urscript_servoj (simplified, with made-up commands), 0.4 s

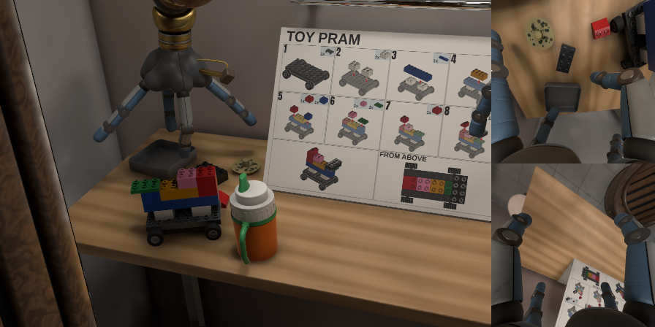R joints 70 38 -90 97 38 -95 -66, 603 -336 220, 0 0 -100, 0 100 0, 195, tips 0 -110 179, 109 0 179, 0 109 179, -109 0 179. L joints -46 45 108 82 -52 -71 6, 562 345 90, -9 8 -99, -57 -82 -1, 95, tips 0 57 179, 146 0 157, 0 -57 178, -146 0 158. Torso joints 627. Base. Camera -314 -594 716, 66 58 -48, 62 -78 -10
right: servoj([1.2241, 0.6549, -1.5767, 1.6930, 0.6588, -1.6618, -1.1445])
right: rq_move(0)
right: set_thumb([0.000, -0.110, 0.179])
right: set_index([0.109, 0.000, 0.179])
right: set_middle([0.000, 0.109, 0.179])
right: set_ring([-0.109, 0.000, 0.179])
left: servoj([-0.8113, 0.7863, 1.8883, 1.4339, -0.9148, -1.2466, 0.1122])
left: rq_move(131)
left: set_thumb([0.000, 0.057, 0.179])
left: set_index([0.146, 0.000, 0.157])
left: set_middle([0.000, -0.057, 0.178])
left: set_ring([-0.146, 0.000, 0.158])
set_torso([0.627])
set_base([0.000, 0.000, 0.0000])

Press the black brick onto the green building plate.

left: servoj([-0.8323, 0.8492, 1.9903, 1.4417, -0.8652, -1.1488, 0.3131])
left: set_thumb([0.000, 0.058, 0.179])
set_base([0.000, 0.000, -0.0002])
